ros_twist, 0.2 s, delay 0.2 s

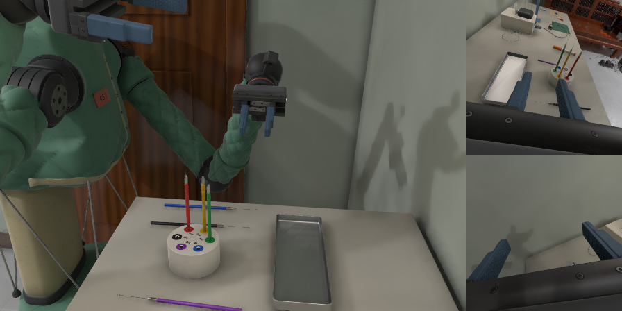R 496 -604 421, 98 -10 -15, -12 -98 -17, 110. L 604 -364 181, -2 -95 -31, -100 2 2, 38. Camera 649 -1145 493, -10 90 -43, 99 11 0

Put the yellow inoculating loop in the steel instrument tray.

right_twist: {linear: {x: -0.001, y: -0.003, z: -0.001}, angular: {x: 0.00, y: 0.00, z: 0.00}}
right_gripper: {position: 0.110}
left_twist: {linear: {x: -0.113, y: -0.195, z: -0.077}, angular: {x: 0.11, y: -0.03, z: -0.26}}
left_gripper: {position: 0.034}
